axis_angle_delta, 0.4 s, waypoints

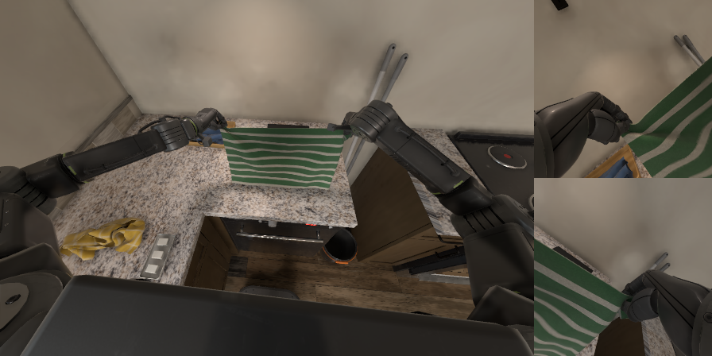R 609 -199 1208, 22 -4 -98, 96 -15 22, 0, tips 9 47 99, 19 41 104, 3 51 106, -10 41 102, -23 43 92. L 611 210 1207, 47 -28 -84, -84 13 -52, 0, tips 14 -45 101, 20 -48 107, 3 -45 105, -10 -39 102, -23 -41 92. Base. Head 6 54. Camera 127 8 1605, 58 6 -81, 10 -100 0

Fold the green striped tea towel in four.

right position: 0.4 1.2 -2.1; rotation: 0.57 0.82 0.05 1.2; thumb: 0.8 1.9 -1.3; index: -0.3 -1.4 -0.7; middle: 0.1 -1.3 -0.6; little: 0.0 0.1 0.0
left position: 0.4 1.2 -1.1; rotation: -0.03 0.11 0.99 0.5; thumb: 0.4 -2.2 -1.6; index: -0.3 2.3 -1.1; middle: 0.0 0.9 -0.4; little: 0.0 0.0 0.0
base: 0.0 0.0 0.0
